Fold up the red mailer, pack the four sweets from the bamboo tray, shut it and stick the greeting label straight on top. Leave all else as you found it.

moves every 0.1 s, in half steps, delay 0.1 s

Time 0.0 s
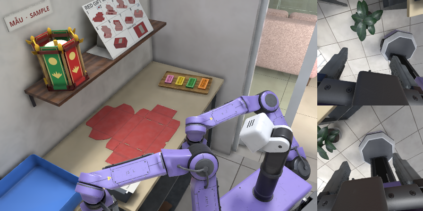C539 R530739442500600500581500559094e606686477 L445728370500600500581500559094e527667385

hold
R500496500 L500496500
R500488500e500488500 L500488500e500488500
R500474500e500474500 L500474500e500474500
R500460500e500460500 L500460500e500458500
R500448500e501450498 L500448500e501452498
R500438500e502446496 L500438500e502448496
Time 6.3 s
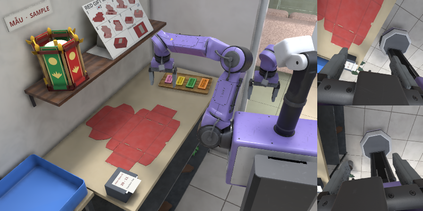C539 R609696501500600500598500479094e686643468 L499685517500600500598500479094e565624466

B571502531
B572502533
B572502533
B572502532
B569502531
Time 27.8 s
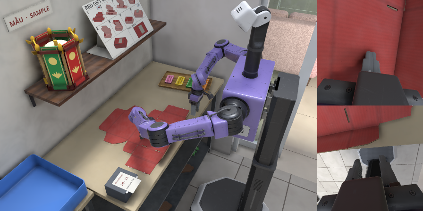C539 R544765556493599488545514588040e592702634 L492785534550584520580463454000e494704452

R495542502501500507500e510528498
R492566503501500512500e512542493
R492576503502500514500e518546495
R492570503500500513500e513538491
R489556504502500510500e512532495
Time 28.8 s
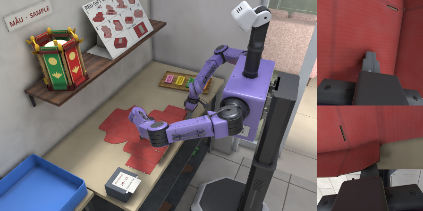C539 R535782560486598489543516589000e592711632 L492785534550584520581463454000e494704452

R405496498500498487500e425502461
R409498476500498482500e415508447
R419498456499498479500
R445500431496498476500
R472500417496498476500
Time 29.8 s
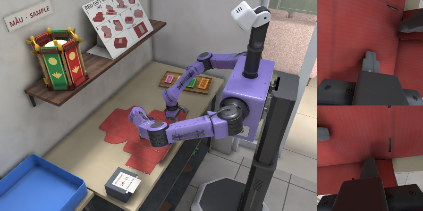C539 R516781542512598487544507590000e564711611 L492785534550584520580463454000e494704452

R482460514500500504500
R470434530502500510500e506464521
R462416546502500514500e511458528
R459414569503502517500e526458542
R460428592505502518500e535464546
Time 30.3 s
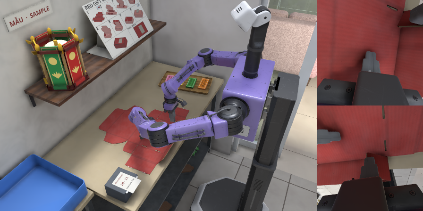C539 R511769547506599487543509590000e564706614 L492785534550584520580463453000e494704452

R453458609505502516500e539476544
R445486616e533492532
R439514615505500504500e521504517
R437534610505500503500e504518500
R438554594e496528489
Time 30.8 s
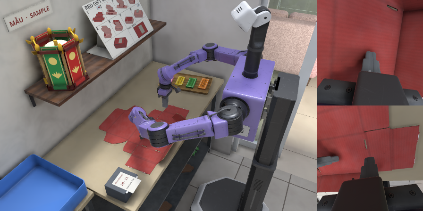C539 R500763571497599490543510590000e571701622 L492785534550584520581463454000e494704452

R442566576504500500500e487530480
R452564557e483530476
R464552538
R479532521
hold
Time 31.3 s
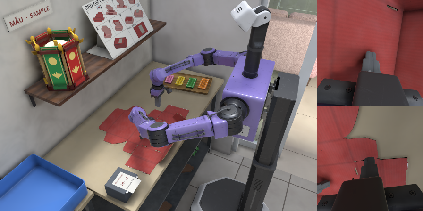C539 R489775585497600492543508590000e569707618 L492785534550584520580463454000e494704452

hold
hold
hold
hold
R500528500500502500540
R500552500
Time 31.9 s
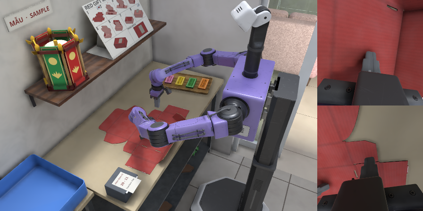C539 R489776586497600493543508590000e568708618 L492785534550584520580463454000e494704452

R500566500
R498556499e500528487
R495536493
R492518485
R491506482
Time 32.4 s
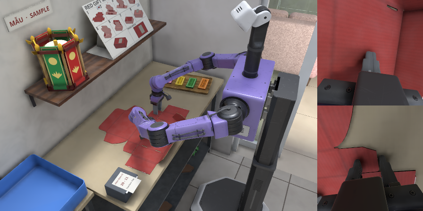C539 R489787585497600493544508589041e568712615 L492785534550584520581463454000e494704452

R491506482
R493502488
R493498488
R493492488
R493486488
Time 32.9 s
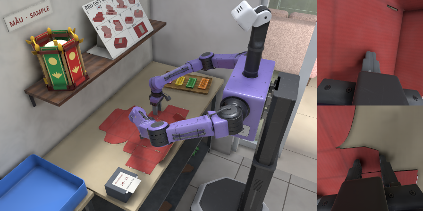C539 R488787584497600494544506589041e566712614 L492785533550584520580463454000e494704452

R495476488
R495470487
R493466483
R491464478e496490500
R487462471e491488496
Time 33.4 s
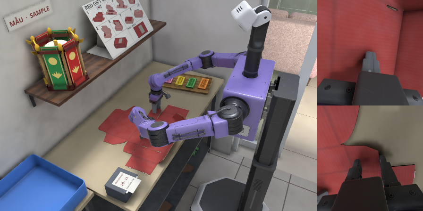C539 R487781583497600494544506590041e566710614 L492785533550584520580463454000e494704452

R488464474495500502500e496492498
R501476498485500508500e523500525
R514492527471500513500e558512551
R520522541465500516500e570532552
R515544537467500517500e558542535
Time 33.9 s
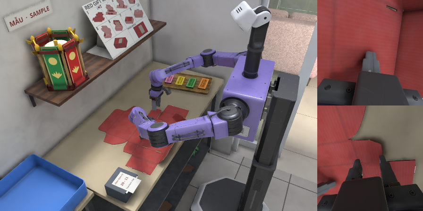C539 R488776583492599485543517588040e569709618 L492785533550584520580463454000e494704452

R505554513474500512500e539542512
R494544495482500509500
R487524480
R486504473
R485480471497500501500
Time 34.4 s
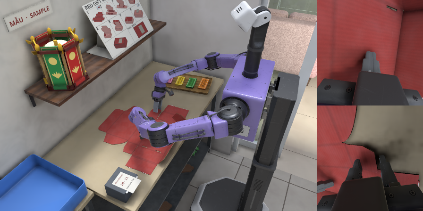C539 R488784584485594469541534585040e576716621 L492785533550584520580463454000e494704452

R484460470500500500500
R478448458509500495500
R475450450521500488500e445464466
R471460441524500487500e435470450
R465472434518500491500e439478443
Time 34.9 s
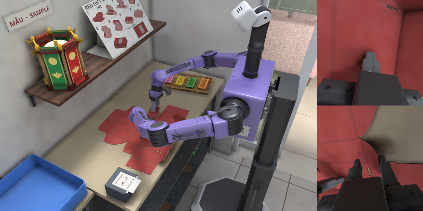C539 R484775576488596476542526587040e570711618 L492785533550584520580463454000e494704452

R463486426503500499500e452494448
R460498422490500506500e468508456
R463520426479500512500e484528465
R465538436473500514500e494540471
R475550452476500513500e503544477
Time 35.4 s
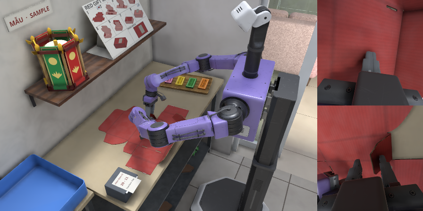C539 R476774560487596474542529586040e561711607 L492785533550584520580463454000e494704452

R482552469482500509500
R490538484488502505500
R495518496 L504508500
R500484500 L502488496
R504458500499498502500 L497464492
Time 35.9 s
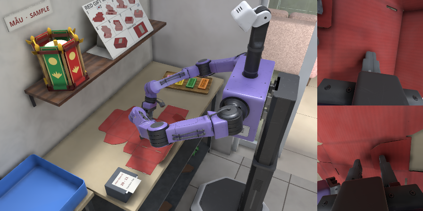C539 R474782555482591464541541582040e561717603 L492785533550584520580463454000e494704452

R513434495504486506500e505474527 L494428477497490501500
R521428488508470511500e506476525 L490406462493478501500
R525450481513454515500e504484515 L495414442486458502500
R524480474517442520500e503498504 L499438426480444504500
R523504471518434522500e502508496 L502456419476432504500
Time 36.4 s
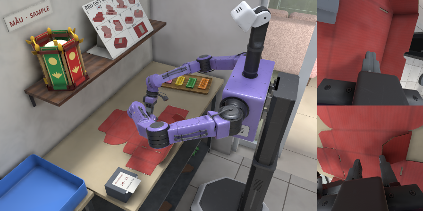C539 R477770553482592465521538590040e562713608 L491770526546586523587462469000e494695442

R522512469517430524500e502512496 L504464415476428504500e535460397
R524512469517430524500e502510496 L504466415473428505500e544466401
R526512470517430524500e502510496 L506468414473428505500
R524512469519432525500e502510496 L512474412473428505500
R524512469519432525500e502512496 L524486409473428505500
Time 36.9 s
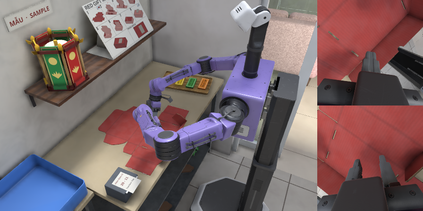C539 R482772546483593469466524591040e563715608 L491762507528592526590465526000e502686420

R522512469519432525500e502510496 L539500408473428505500
R524510469518432522500e502508496 L550512407473428505500
R523510471518434522500e500508496 L558520408475428506500
R522510473516438521500e502510496 L560522414478432505500
R518508478514448518500e502508496 L550520429480446504500
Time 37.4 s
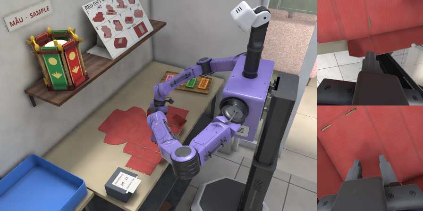C539 R487774539481594473422503563040e563717607 L500763487511598519563478575000e517687401

R512506484509462513500e502506496 L537514447486460502500
R507504490505478507500 L522510469490476502500
hold
hold
L500500500498500499500
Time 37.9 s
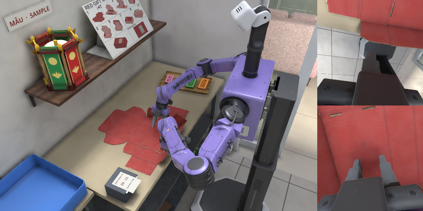C539 R489775536480594474410493544040e563718606 L507765478506599513544486589000e528692393

hold
hold
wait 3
R502498501
hold
hold
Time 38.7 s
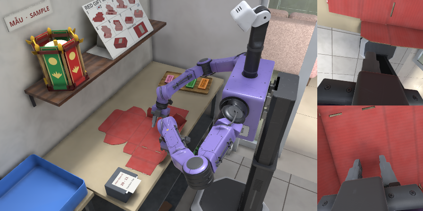C539 R489775536480594474410493544040e563718606 L507765478506599512544486589000e528691394

R500500500
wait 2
R499518497500498500460 L502522501503498504500
R500538496 L502546501506498505500
R501550494 L504570500509496509500
R500550496500498500500e504526487 L504580500509496509500
R499544497 L506574501509496509500
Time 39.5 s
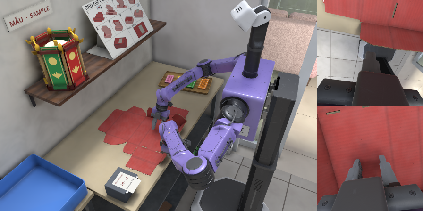C539 R489780536480594473410493543035e563720605 L507772478503599515543485589000e528692393

R501534498 L501558503507498508500
R500520500 L481532511
R502514501 L459510520500500500500
L437494534495500496500
L424488545492500494500
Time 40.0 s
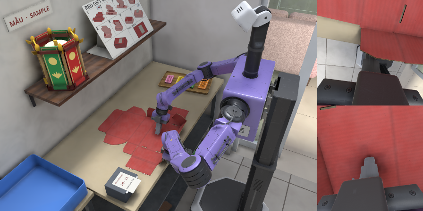C539 R489785535480594473410493542000e564722604 L505783480498598519542483589000e523692396

L428488560490502493500
L439492575490502493500
L460496587487502489500e418480613
L481498593486502487500e428488619
L516498590484502483500e442490614
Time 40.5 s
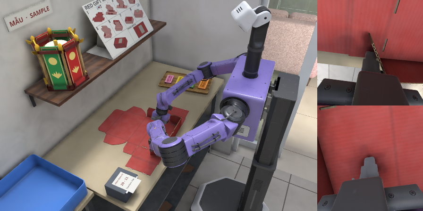C539 R489785535480594474410493542000e564722604 L491781493504599512542487590000e505686415

L544498577483502480500e456492603
L562500555485502481500
L564502533489502486500
L544500515
L520496505
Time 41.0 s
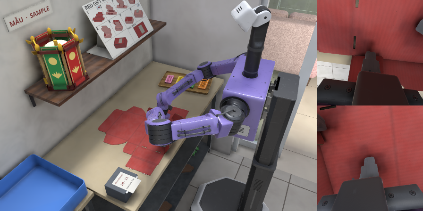C539 R489785535480594473410493542000e564722604 L499781508517599500543493590000e496684436

L494482504502500501500
L474462507503500504500
L454436508505498507500
L436418504509498509500e515470465
L418416491512498512500e521476448
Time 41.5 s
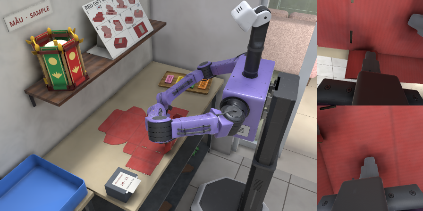C539 R489785535480594473410493542000e564722604 L498775510516599501543493590000e496681436

L401428476511500514500e523484444
L384456468509500513500e517498457
L375484468505500512500e506506483
L373514473501498507500e493518510
L374534480499498506500e485522531
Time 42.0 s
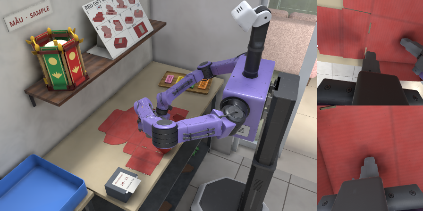C539 R489785535480594473410492542000e564722604 L477762505507599508543490590000e500678427

L385554490e479534543
L401568498498500504500
L426564501
L448554506498500504500
L471532504
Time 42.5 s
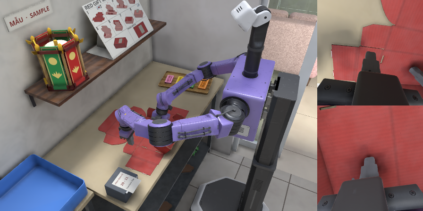C539 R489785535480594473410493542000e564722604 L453772503505600508543491590000e496685436

L487516503
hold
hold
hold
hold
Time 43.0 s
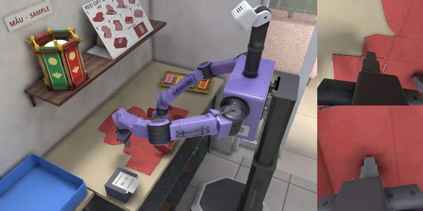C539 R489785535480594473410493542000e564722604 L450776503503600507543492590000e495687439

L497504501
L496504503
hold
hold
hold
L498528499500500500540
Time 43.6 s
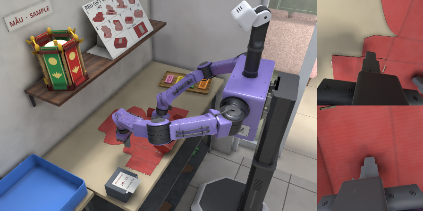C539 R489785535480594473410493542000e564722604 L449776503503600507543492590000e495687439

L498552499
L499566497
L497556501e498530513
L501536507500500500500e499522511
L505518516e499512511
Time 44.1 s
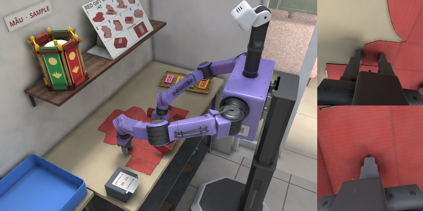C539 R489785535480594473410493542000e564722604 L449786503503600507543492590040e494691442

L506508519
L508508520
L505504516
L505500513
L505494513
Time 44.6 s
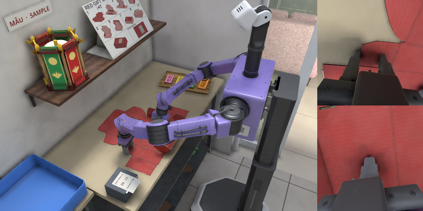C539 R489785535480594474410492542000e564722603 L450787504502600505542494590041e494692443

L505488513
L505478512
L506472514
L507468517
L509464522
